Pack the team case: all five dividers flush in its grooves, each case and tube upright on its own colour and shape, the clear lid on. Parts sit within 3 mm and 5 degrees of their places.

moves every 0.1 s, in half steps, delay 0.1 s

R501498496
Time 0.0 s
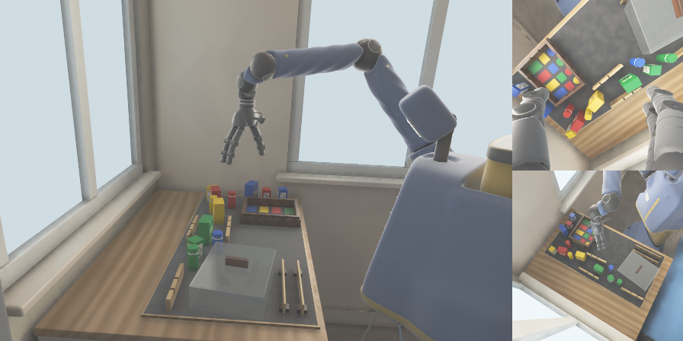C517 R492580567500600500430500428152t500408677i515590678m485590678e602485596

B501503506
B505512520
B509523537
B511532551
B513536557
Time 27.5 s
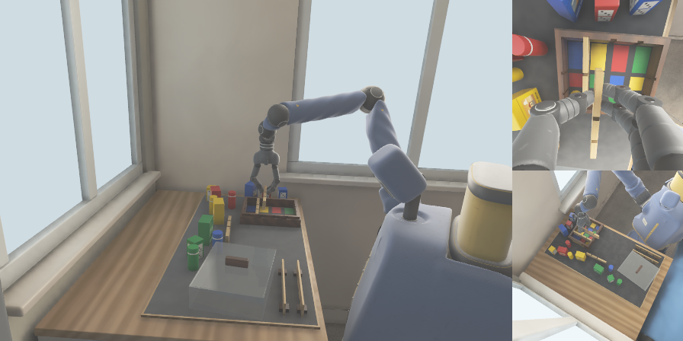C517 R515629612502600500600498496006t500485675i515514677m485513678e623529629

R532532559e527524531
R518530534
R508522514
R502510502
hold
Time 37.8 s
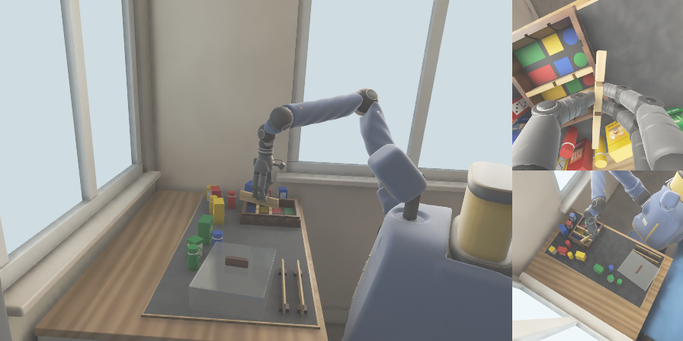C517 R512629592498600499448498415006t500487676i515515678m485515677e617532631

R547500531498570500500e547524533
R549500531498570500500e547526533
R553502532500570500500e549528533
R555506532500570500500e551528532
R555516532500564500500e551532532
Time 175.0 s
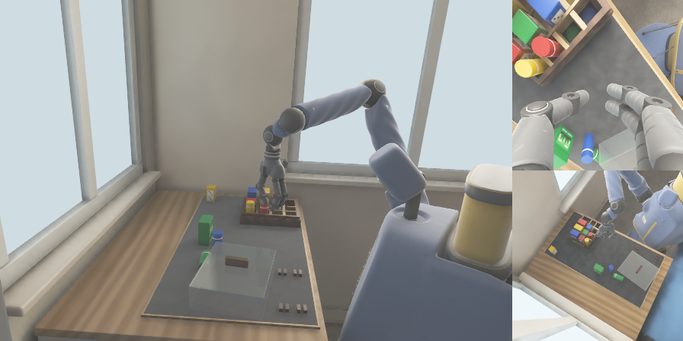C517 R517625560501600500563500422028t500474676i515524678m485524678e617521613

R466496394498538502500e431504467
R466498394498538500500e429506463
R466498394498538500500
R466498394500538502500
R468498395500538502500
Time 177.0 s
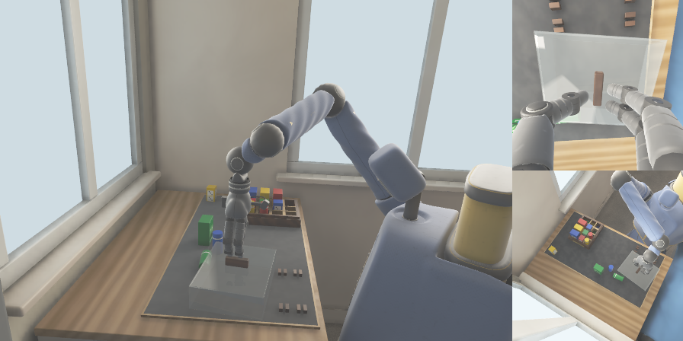C517 R491627479500600500482500402028t500474676i515525678m485525678e564525564

R502532498500498500500
R502536498
R500532500
R500524498t500503500i500496500m500495500
R502512498t500504500i500495500
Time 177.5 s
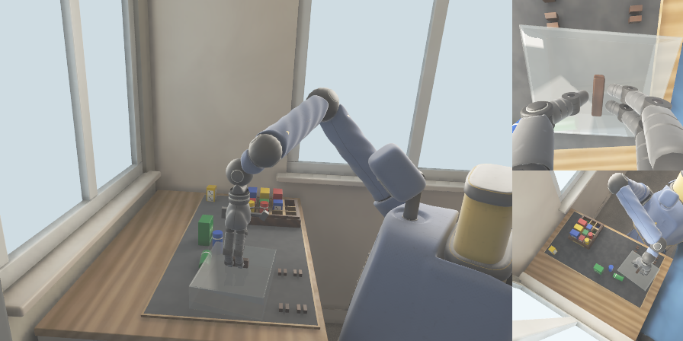C517 R491636479501600500482500402028t500474676i515525678m485525678e560530567

Rm500495500
Rt500504500i500495500m500495500
Rt500504500i500495500m500495500
Rt500504501i500495500m500494500
Rt500501501i500501500m500500499
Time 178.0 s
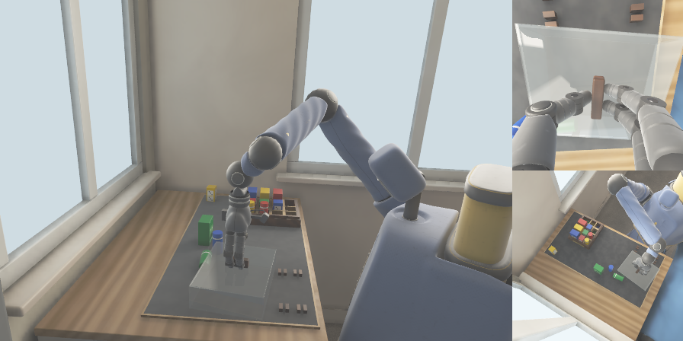C517 R491637479500600500483500402016t500480676i515518678m485518679e559530567

Rt500508497i500494497m500493497
Rt500517492i500487494m500486494
Rt500524488i500480492m500480492
hold
Rm500481492
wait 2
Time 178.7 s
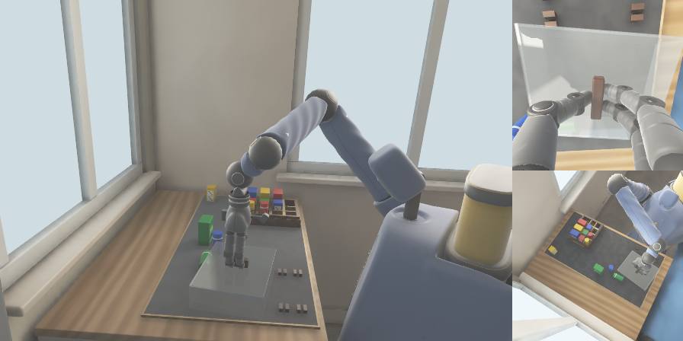C517 R491637479500600500482500402012t500482676i515516677m485516678e559531567

hold
hold
R500496498
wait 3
R500494498
R500484498
R502468498
R502444498e529472487
R504420501e540464481
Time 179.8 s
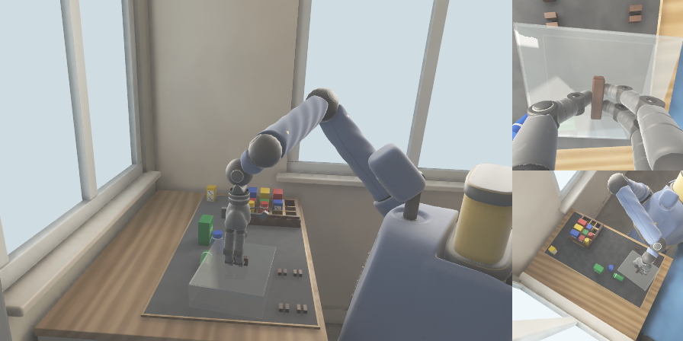C517 R491634479500600500482500402012t500482676i515516678m485516678e560529567

R508414510e545464490
R512424524e546468504
R522446549e545476531
R532468571500500500500e546486559
R537484586498500500500e549496580
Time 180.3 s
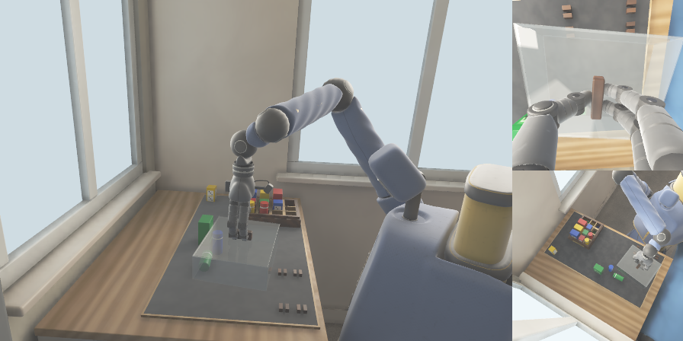C517 R494616485500600500482500402012t500482676i515516678m485516678e573520568

R542494595e551502588
R545502598500500500500e555504589
R544504595500500500500e555506587
R544506595e556512583
R542512595500502500500e558516582
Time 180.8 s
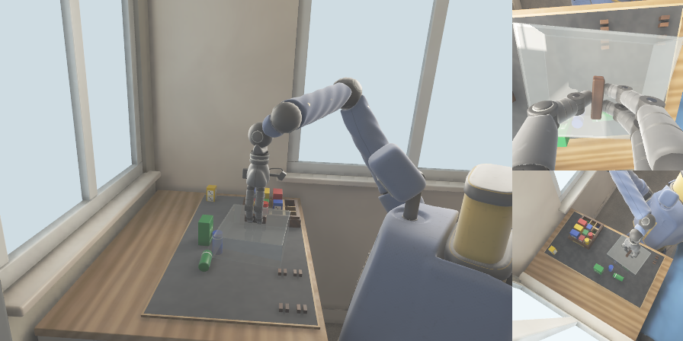C517 R505615511499600498482498402012t500482676i515516678m485516678e587521592

R540520595498500500500e557520579
R539526588e552522574
R534538573e537526564
R525544553e521528551
R513538529e506522534
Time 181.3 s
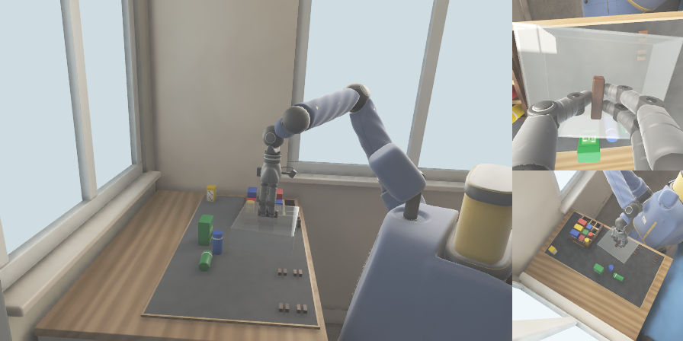C517 R516623537499600496482496402012t500482676i515516678m485516678e602527614

R506526511e499514518
R502510500e497508508
Re499504504
hold
hold
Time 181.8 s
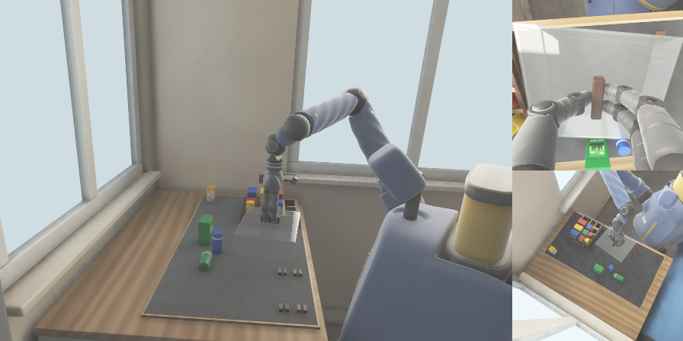C517 R518629541499600496482496402012t500482676i515516678m485516678e602531619

hold
hold
R501498496
R499498496
hold
hold
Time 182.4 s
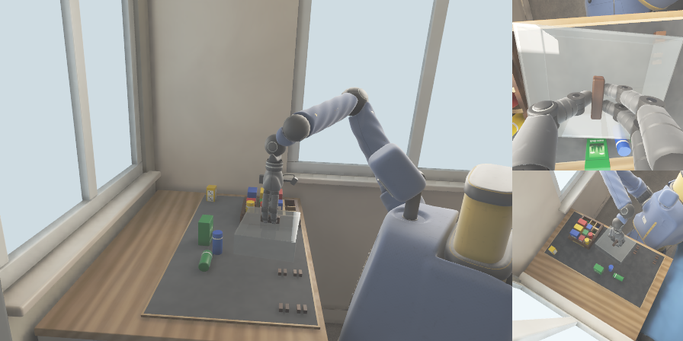C517 R518630541499600497482497402012t500482676i515516678m485516678e602531618

hold
R501498496502500500500
R501504494504500499500
R501512494
R501518494
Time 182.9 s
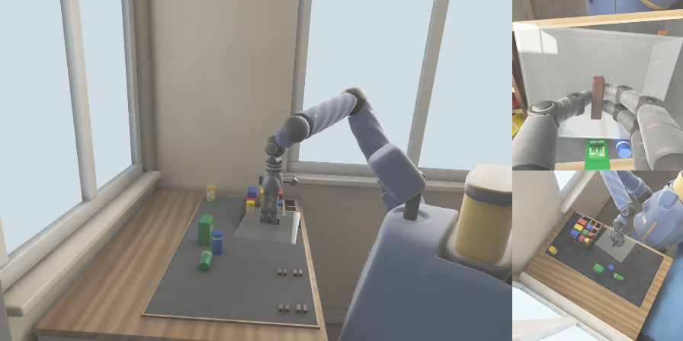C517 R518631541500600498482498402012t500482676i515516678m485516678e601530617

R501518496e493508507
R500514498e495506505
R500510498e495506505
R500506498e497506506
R501502496e499504504
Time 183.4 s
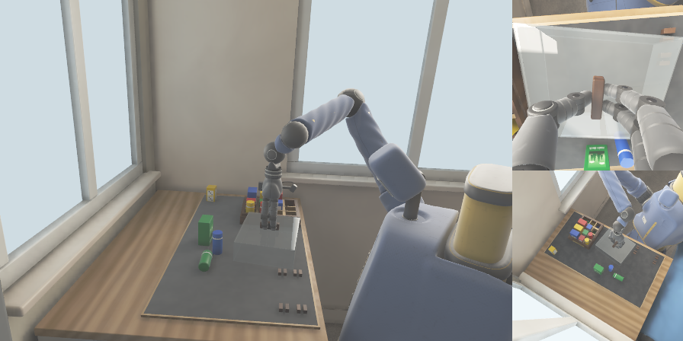C517 R518636541500600498482498402012t500482676i515516678m485516678e598532618

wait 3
R500498498t500512495i500491497m500490497
Rt500499500i500499500m500499500
Rt500498500i500501500m500501500
Rt500498500i500503500m500503500
Rt500497500i500504500m500504500
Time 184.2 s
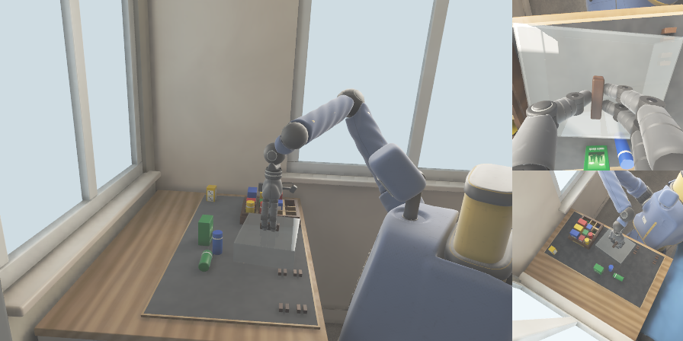C517 R518637540500600498482498402015t500480676i515517678m485517678e598532618

Rt500495500i500506500m500507500
Rt500495500m500505500
Rt500497500
R500496498
R500488498500502498500i500501500m500501500
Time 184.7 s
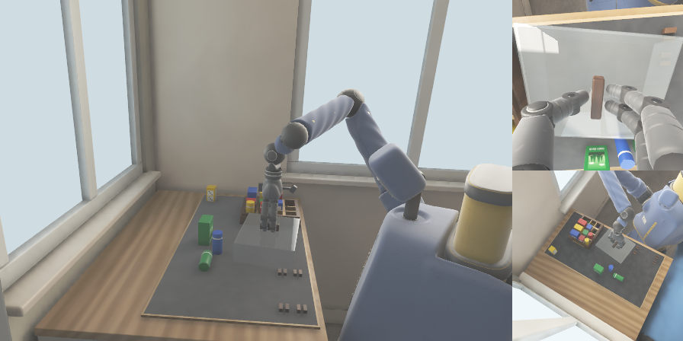C517 R518637540500600498482498402027t500474676i515524678m485524678e598532618

R499476496500506498500t500496500i500505500m500505500
R489460492499514496500t500488500i500512500m500513500
R476450486497522491500e499468459
R457458478498528489500m500508500e485460436
R442472471496534487500i500504500e455484443
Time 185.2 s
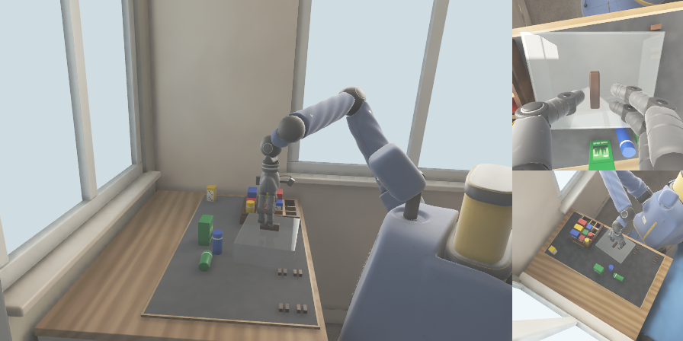C517 R515629539504600497472498404045t500465676i515533678m485533678e598528613

R429488467493542484500e427514463
R423498466491550482500e427518465
R425504464489552484500e434520472
R429504465488552486500e436540497
R431508467486552487500e433564522
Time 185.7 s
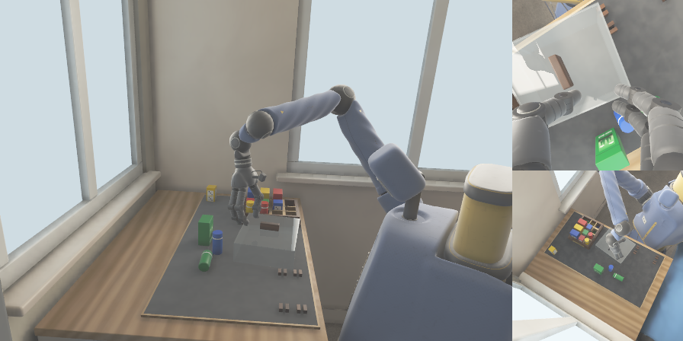C517 R496626530516598486435499424052t500462676i515537678m485536678e582529600

R428512469484552489500e434578541
R429516467481552491500e438588552
R429522465481552493500
R431534467481550494500
R433544468482548497500
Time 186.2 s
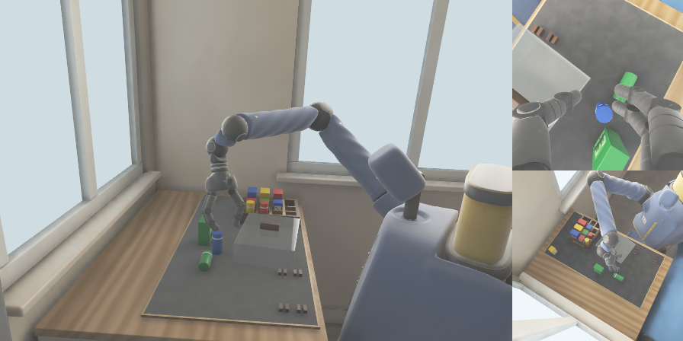C517 R476630521515592464407501464052t500462676i515537678m485536678e564549609

R448554472484540499500e460620562
R467556480487530502500
R483544491491520503500
R495526495495510503500
R501512496498504502500
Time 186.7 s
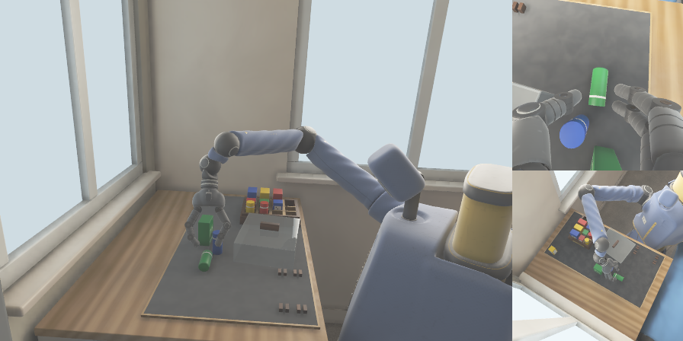C517 R464643515502586450400501496052t500462676i515537678m485536678e555575622

hold
hold
R501502494500502500500
R502508490500504500500
R502512488500504500500
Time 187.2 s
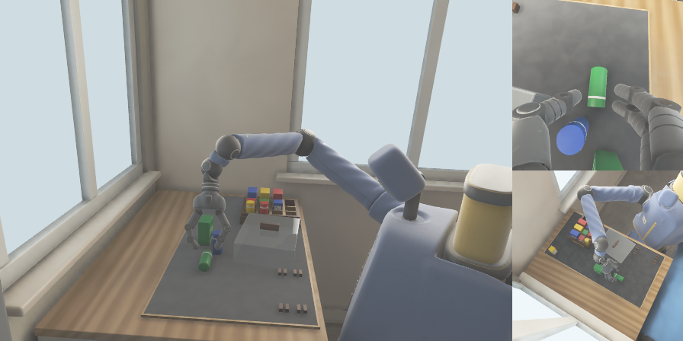C517 R464645514501586449400500499052t500462676i515537678m485536678e555578624

R502512488
R501518486
R501522484
R501524482
R501522484
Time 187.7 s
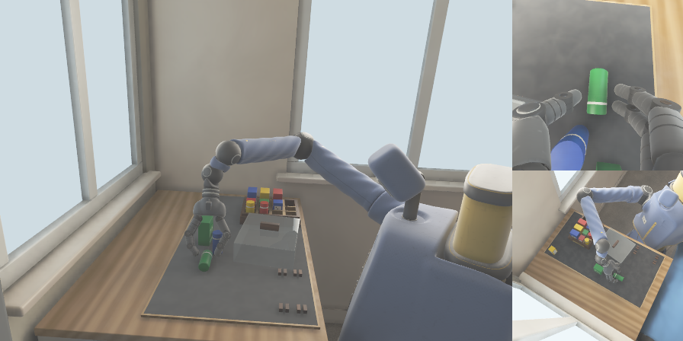C517 R464650511500586448400500501052t500462676i515537678m485536678e553582624

R501518486
R500512490
R501506494
hold
hold
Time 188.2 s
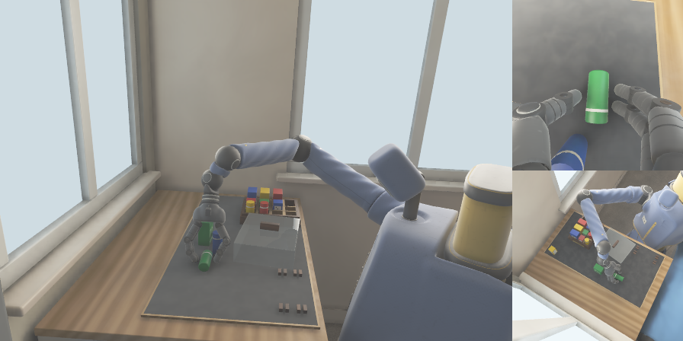C517 R464654509499586449400500501052t500462676i515537678m485536678e552584624

R501506496500500498500t500504500i500496500m500497501
R501508496t500505500i500495500m500496501
R501508496500500498500i500495500
Rt500505500i500495500m500496500
Rt500504500i500495500m500496500
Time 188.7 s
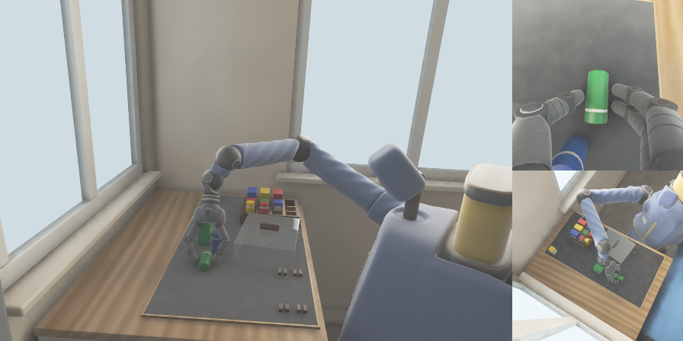C517 R464654509498586449400499501044t500467676i515532678m485535678e552584624

Rt500504500i500495500
Rt500504500i500495500m500501501
Rt500504500i500495500
Rt500504500i500495500
Rt500501500i500499500m500500501
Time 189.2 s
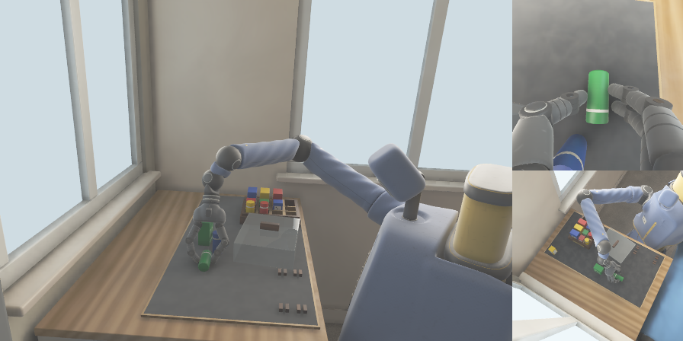C517 R464654509498586449400498501035t500472676i515526678m485535677e552584624

Rt500506498i500495498m500494499
Rt500512496i500490497m500490499
Rt500515495i500488496m500488498
Rt500513496m500488498
Ri500485495m500487498
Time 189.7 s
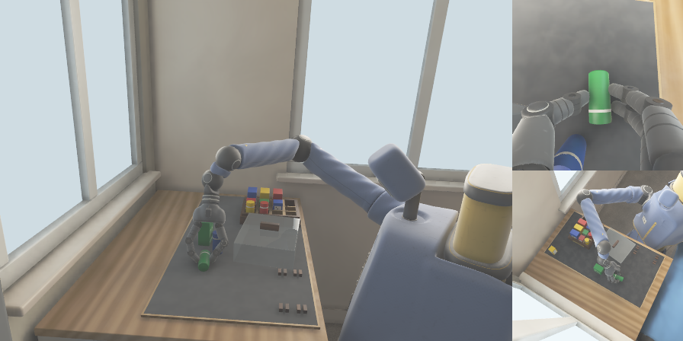C517 R463654509498586449400498501031t500477675i515526678m485534677e552584624

Ri500483495m500487498
R505504495
R505498495
R503486496e501490496
R500470498m500493499e505480495
R500464498t500508497i500488496m500497499
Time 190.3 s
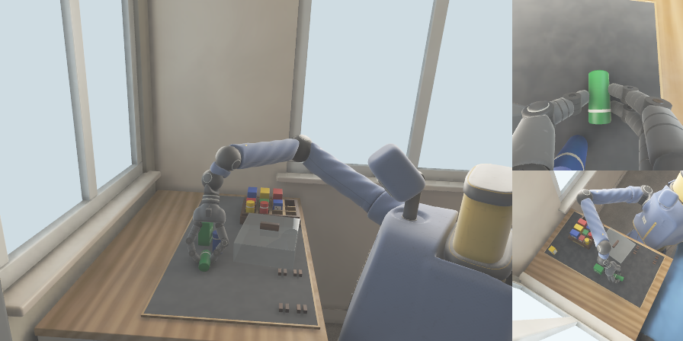C517 R464654509499586449400500501029t500476676i515525678m485529677e552583624

R500478498t500509497m500496499
R500492498t500511497i500486496m500495499
Rt500513496i500485495m500493499
hold
R500494498t500513495
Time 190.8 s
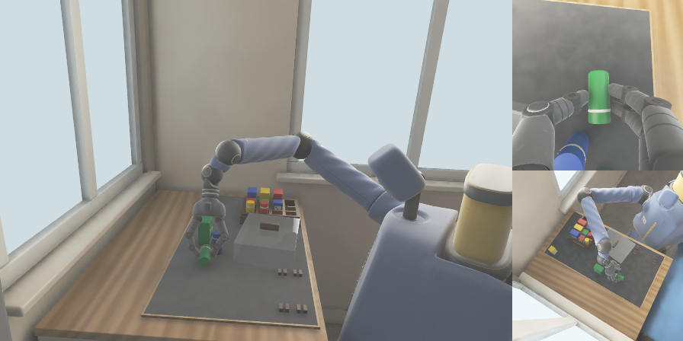C517 R464649509500586449400500501029t500476676i515525678m485530677e553580623

R500482498502500500500i500484495m500493498
R502464500508498501500
R501438508514496501500
R498420520520496502500e516404444
R500414536526494501500e527384430
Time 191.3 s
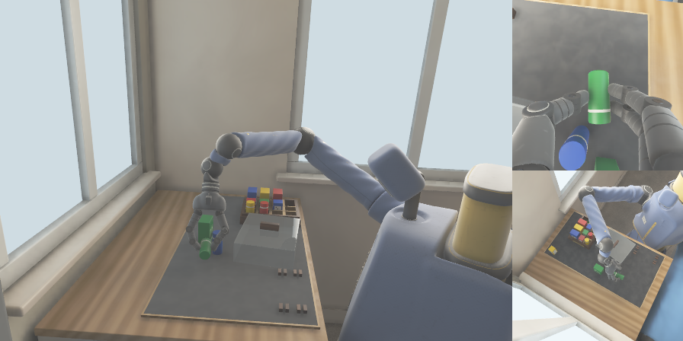C517 R464641510500589453400500500029t500476676i515525678m485529677e554572618

R499418553532494502500e531382418
R496434566536494504500e534390415
R497450575538492505500e532402414
R498462579538492505500e529418418
R498472577538492505500e529426418
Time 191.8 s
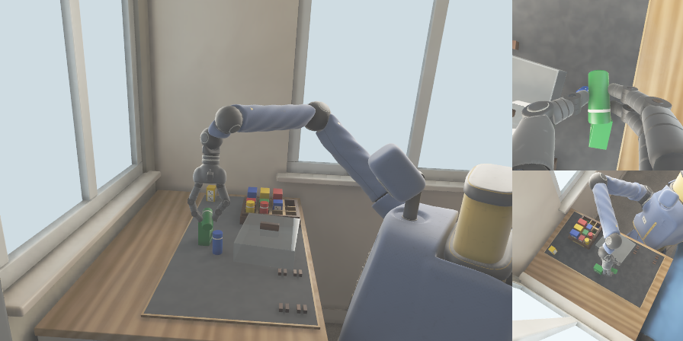C517 R463623527499598480400497493029t500476676i515525678m485529677e563543599

R497480575538492505500e536422411
R497486573539492507500e542422404
R499490575539492507500e543432408
R498494577539492509500e534452427
R498500577537492511500e521470451
